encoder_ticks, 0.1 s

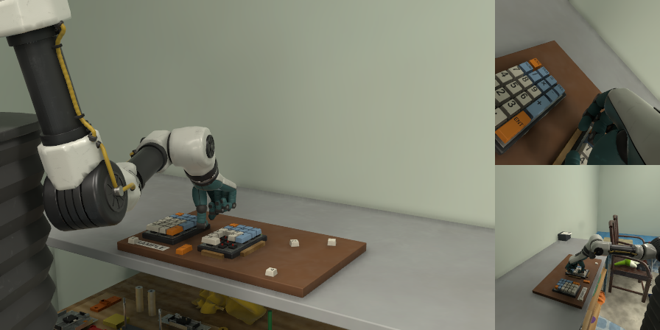R joints 1 11 96 7 -58 6, 466 -301 58, 5 -1 -100, 100 -7 5, 15, tips 18 25 107, 17 68 107, 7 43 74, -10 40 66, -21 39 59. Torso joints 447. Base. Camera -772 -684 485, 95 23 -22, 23 -97 -1
2061,2172,3144,2124,1393,2116,15,18,25,107,17,68,107,7,43,74,-10,40,66,-21,39,59,447,0,0,2048

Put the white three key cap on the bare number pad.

2064,2173,3175,2276,1342,1884,14,17,27,106,17,68,107,7,43,74,-10,40,66,-21,39,59,447,0,0,2048
